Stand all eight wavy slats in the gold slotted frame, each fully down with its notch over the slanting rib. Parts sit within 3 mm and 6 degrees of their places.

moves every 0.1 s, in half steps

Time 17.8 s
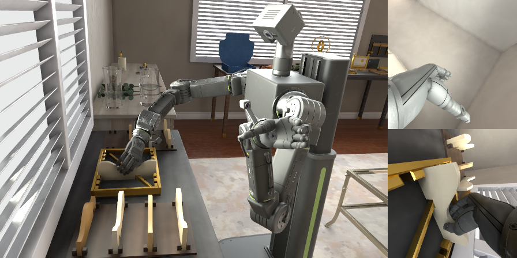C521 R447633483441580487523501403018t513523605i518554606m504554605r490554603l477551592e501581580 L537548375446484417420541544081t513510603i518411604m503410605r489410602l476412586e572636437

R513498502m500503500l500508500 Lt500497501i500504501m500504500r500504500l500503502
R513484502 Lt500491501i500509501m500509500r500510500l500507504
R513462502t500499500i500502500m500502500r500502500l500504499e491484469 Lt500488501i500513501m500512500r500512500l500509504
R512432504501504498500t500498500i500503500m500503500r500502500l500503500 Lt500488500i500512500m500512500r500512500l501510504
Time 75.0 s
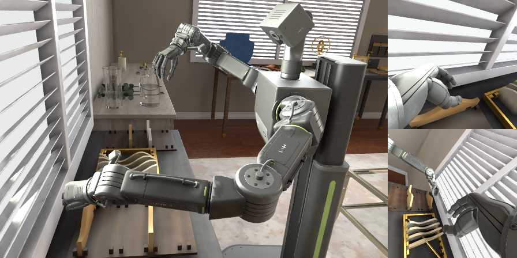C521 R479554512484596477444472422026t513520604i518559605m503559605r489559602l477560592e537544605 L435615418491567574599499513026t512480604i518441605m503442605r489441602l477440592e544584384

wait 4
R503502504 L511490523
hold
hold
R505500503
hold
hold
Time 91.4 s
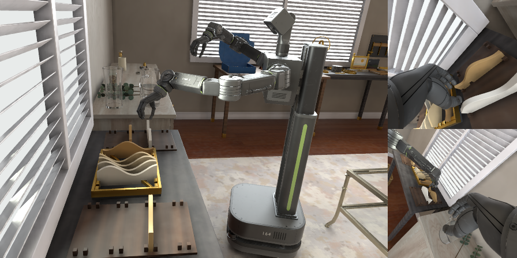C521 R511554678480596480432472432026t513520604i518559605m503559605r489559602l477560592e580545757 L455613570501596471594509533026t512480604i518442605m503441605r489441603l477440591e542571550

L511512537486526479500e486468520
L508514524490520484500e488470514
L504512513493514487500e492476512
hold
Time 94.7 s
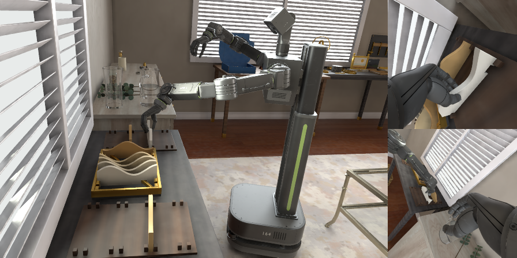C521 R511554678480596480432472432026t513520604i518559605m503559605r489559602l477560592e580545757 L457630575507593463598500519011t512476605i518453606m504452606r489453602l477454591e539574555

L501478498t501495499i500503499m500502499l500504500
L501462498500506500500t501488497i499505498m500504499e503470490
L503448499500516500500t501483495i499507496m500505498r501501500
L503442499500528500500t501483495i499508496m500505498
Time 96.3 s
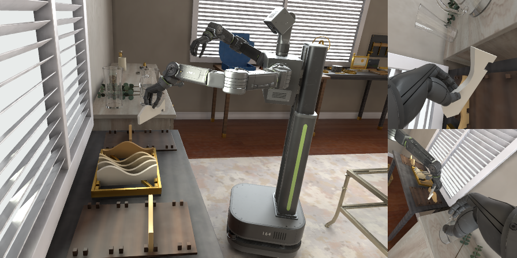C521 R511554678480596480432472432026t513520604i518559605m503559605r489559602l477560592e580545757 L459604588480593469581498441007t513473604i517453605m503453605r490454602l477458591e546564544

L510498556501550498500
L510500556503550499500
L510502555501548498500i500510497r499500500
L509502549501544498500
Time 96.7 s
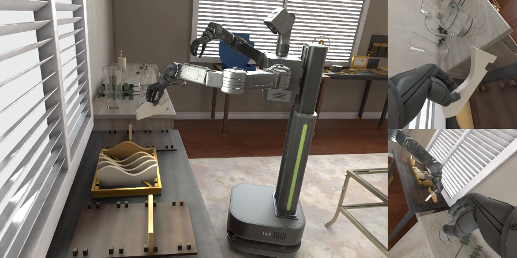C521 R511554678480596480432472432026t513520604i518559605m503559605r489559602l477560592e580545757 L460604597474593475564497423007t513473604i517453605m503454605r490454601l477458591e545564546

L508502542501538498500
L506502532501530498500
L504502522502522501500
L504500513502514501500
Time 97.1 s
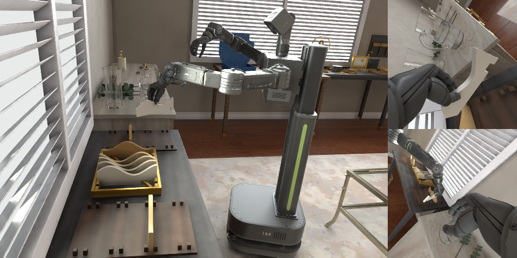C521 R511554678480596480432472432026t513520604i518559605m503559605r489559602l477560592e580545757 L460604604470594481546497411007t513473604i518453606m503454605r489453601l477458591e543565548

hold
Lt499486495
L501502498
hold
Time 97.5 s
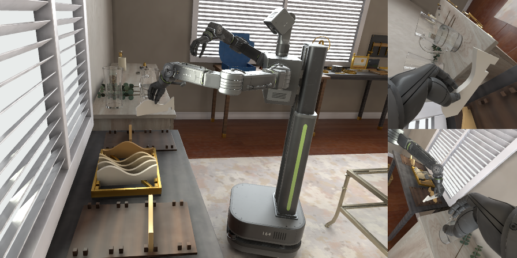C521 R511554678480596480432472432026t513520604i518559605m503559605r489559602l477560592e580545757 L461604605469594483543497410007t512473604i518453606m503454605r489453601l477458591e543566549

hold
hold
B501505502
B504513507
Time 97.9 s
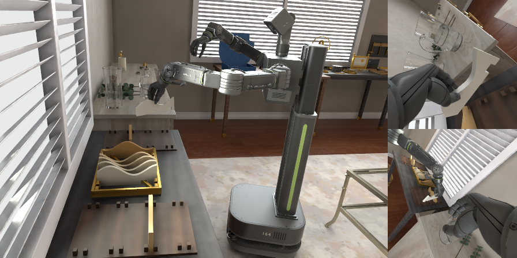C521 R511554678480596480432472432026t513520604i518559605m503559605r489559602l477560592e579545757 L460604604469594482543497410007t512473604i518453606m503454605r489453602l477458591e543566548

B507524513
B509534518
B511544522
B513551526
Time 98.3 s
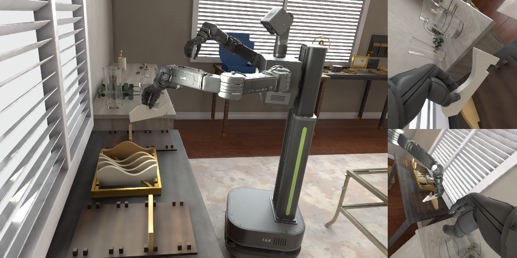C521 R503554656481596479436472429026t513520604i518559605m503559605r489559602l477560592e569545742 L456604581470594481548497412007t512473604i518453606m503454605r489453602l477458591e542565532

B514558530
B515563533
B517567535
B518569536
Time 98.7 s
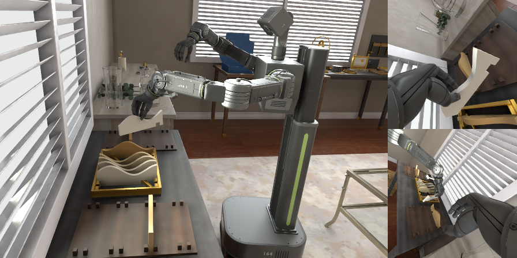C521 R493554625483596478442472424026t513520604i518559605m503559605r489559602l477560592e550545712 L452604545472594478555497417007t512473604i518453606m503454605r489453602l477458591e542565500

B518570536
B517570536
B517568535
B516565534
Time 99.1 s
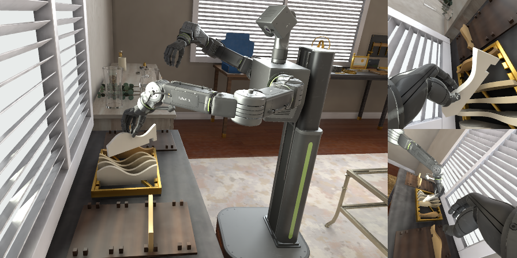C521 R484554577486596476451472417026t513520604i518559605m503559605r489559602l477560592e531545677 L452604494475594476565498424007t512473604i518453606m503454605r489453602l477458591e545565465

B514560531
B513553527
B511544524
B509536520
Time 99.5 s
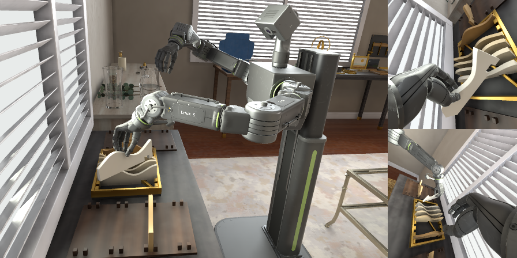C521 R478555549488596476457473414026t513520604i518559605m503559605r489559602l477560592e520545648 L453605463477594474570498428007t512473604i518453606m503454605r489453602l477458591e551565437

B505527515
B502517509
hold
hold
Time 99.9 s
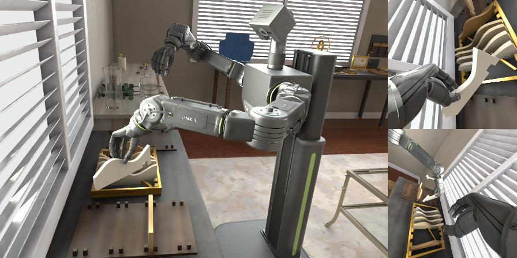C521 R477555538489596475459472413026t513520604i518559605m503559605r489559602l477560592e517544638 L454605451478594473572497430007t512473604i518454606m503454605r489453602l477458591e556564425

hold
hold
hold
L498506499
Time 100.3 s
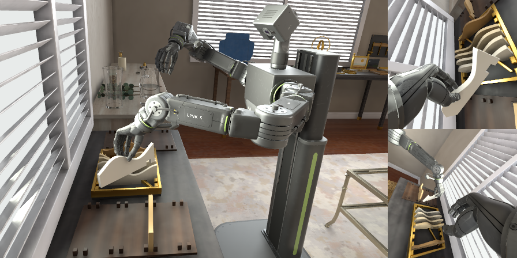C521 R479554538488596475460472413026t513520604i518559605m503559605r489559602l477560592e518544638 L456604452477594473572498430007t512473604i518454606m503454605r489453602l477458591e557564425

hold
L504502502
hold
hold
R504502500 L504500504500506500500
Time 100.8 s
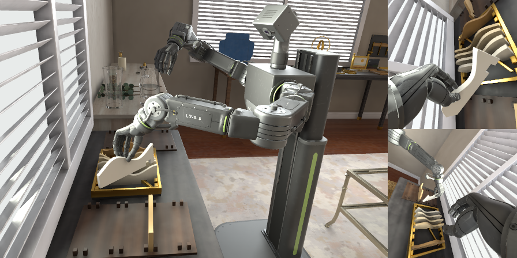C521 R479554538488596475460472413026t513520604i518559605m503559605r489559602l477560592e517544638 L456604452477594473572497430007t512473604i518454606m503454605r489453602l477458591e557564425

L503500508499512502500
L503500517499524502500
R504502500 L502500523498534504500
L501500530498542504500
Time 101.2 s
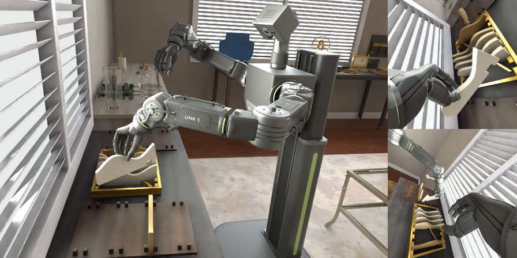C521 R479554538488596475459472413026t513520604i518559605m503559605r489559602l477560592e517544638 L456604455473593476562498421007t512473604i518454606m503454605r489453602l477458591e556565426

L502500532498546504500
L502500532501546503500
L500500531501546503500
L500500531501546503500
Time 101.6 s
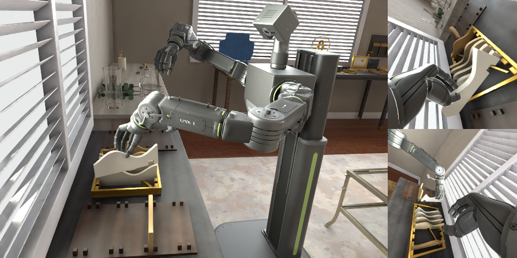C521 R479554538488596475459472413026t513520604i518559605m503559605r489559602l477560592e517544638 L455604460467593484540498408007t512473604i518454606m503454605r489453602l477458591e553567428

L500500531498546504500
L501502530498544504500
L501502530498540504500
L501508530499530502500
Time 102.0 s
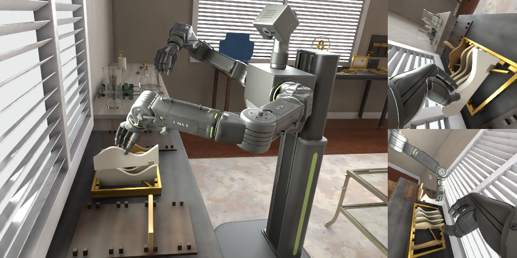C521 R479554538488596475459472413026t513520604i518559605m503559605r489559602l477560592e517544638 L454604465462592492517498402007t512473604i518454606m503454605r489453602l477458591e549569431

L501514530499518502500
L502520523e463508533
L503522513e468508528
L504516504500502500500e473506527
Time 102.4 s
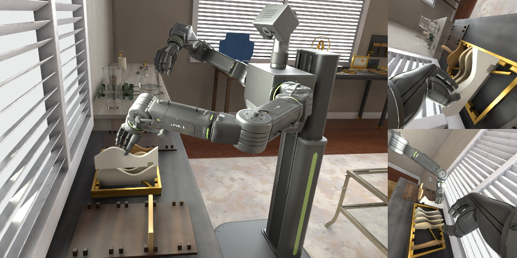C521 R479554538488596475460472413026t513520604i518559605m503559605r489559602l477560592e517544638 L453607468461592493512498401007t512473604i518454606m503454605r489453602l477458591e547570432

Le471502526
Lt499486496i499510496m500507497r501501500
hold
hold
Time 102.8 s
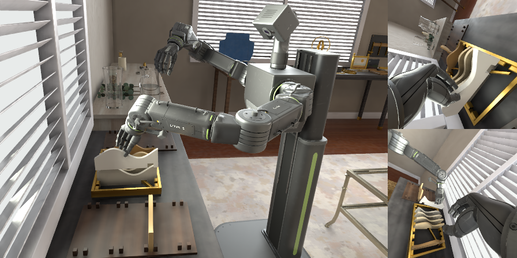C521 R479554538488596475459472413026t513520604i518559605m503559605r489559602l477560592e517544638 L453608468461592494511498401007t511474604i517454606m503454605r490453602l477458591e547570433

hold
L504516500500496500500
L504530500
L505546498501494498500
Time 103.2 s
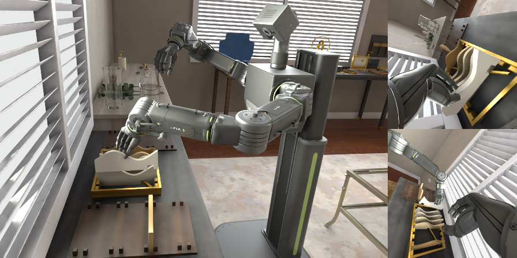C521 R479554538488596475460472413026t513520604i518559605m503559605r489559602l477560592e517544638 L453610468462592494512498401007t511474605i517454606m503454605r490453602l477458591e547571433

L505550498
L505552498
L504550500
L504546500
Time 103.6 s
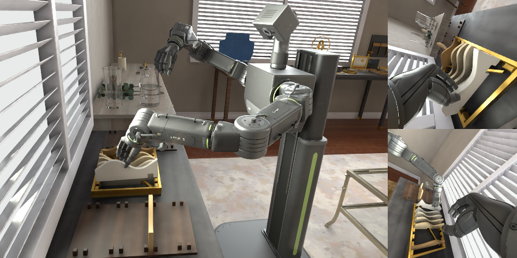C521 R479554538488596475459472413026t513520604i518559605m503559605r489559602l477560592e517544638 L453618468462592493514499401007t511474605i517454606m503454605r490453602l477458591e547575433

L504538502
L502530501
L497524501t501485495i500509496
L498522499
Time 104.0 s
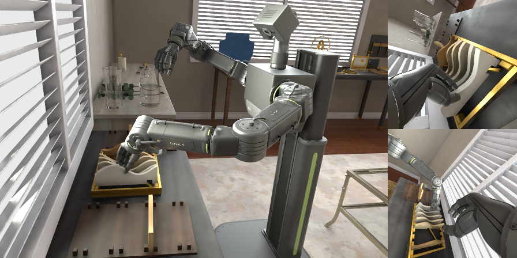C521 R479554538488596475460472413026t513520604i518559605m503559605r489559602l477560592e517544638 L453623468462592493514499401007t512474605i517454605m503455605r490454602l477458591e546577434

L501524498499498502500
L505530498497498505500
L509530500497498510500
L511528501497500510500
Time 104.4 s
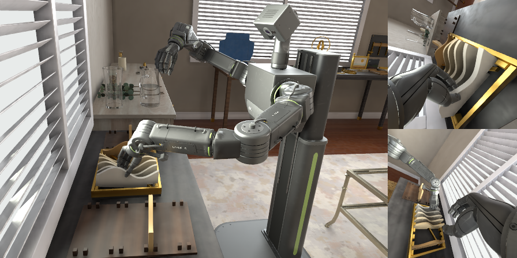C521 R479554539488596475460472413026t513520604i518559605m503559605r489559602l477560592e517544638 L454627468460591492515498401007t512475605i517455605m503455605r490454602l477458591e547579433

L507518499i500507497
hold
hold
hold
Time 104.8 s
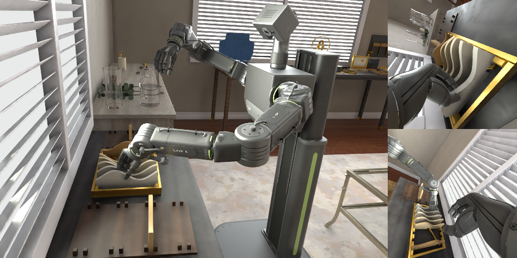C521 R478554538488596475459472413026t513520604i518559605m503559605r489559602l477560592e517544638 L453628468458590492514498401007t511474604i518455605m503455605r490454602l477458591e548580433

hold
L506498501t500488497i499506498m501504498
L506496501t500496499i500502499m500502499
Lt500501500i500499500m500499500r500499500l500499500
Lt500501500i500499500m500499500r500498500l500498500
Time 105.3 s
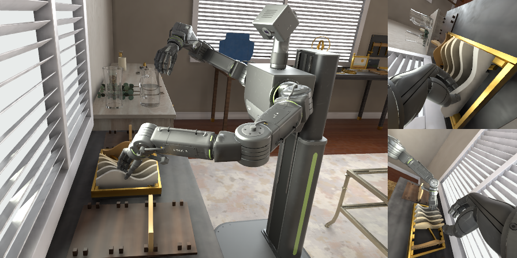C521 R479554538488596475459472413026t513520604i518559605m503559605r489559602l477560592e517544638 L453628468458590492514498401010t511476605i518453605m503454605r490453602l477457591e549580432

Lt500502500i500498500m500498500r500497500l500497500
Lt500502500i500498500m500497500r500497500l500497500
Lt500503500i500497500r500497500l500497500
hold
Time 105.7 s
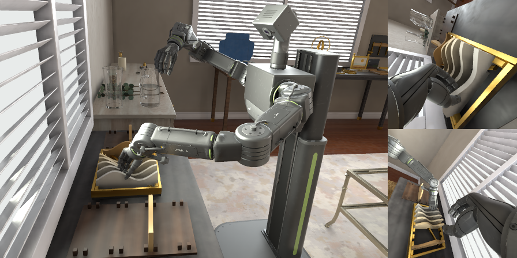C521 R479554538488596475460472413026t513520604i518559605m503559605r489559602l477560592e517544638 L454628468458590492514498401015t511479605i518451605m503451605r490450602l477454591e549580432

Lt501499500i500496500m500496500r500497500l500494500
Lt501496500l499492500
L506498501r500498500l500493500
hold
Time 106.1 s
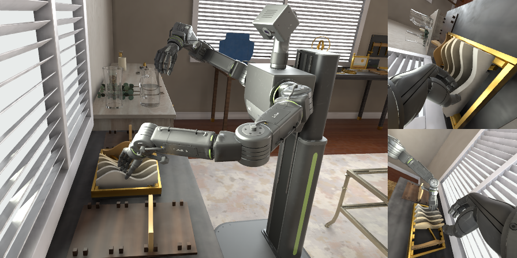C521 R479554538488596475460472413026t513520604i518559605m503559605r489559602l477560592e517544638 L454627468458590492514498401016t512476605i518447605m503447605r490447602l477446591e549580432

Ll500498500
L504500502
hold
hold
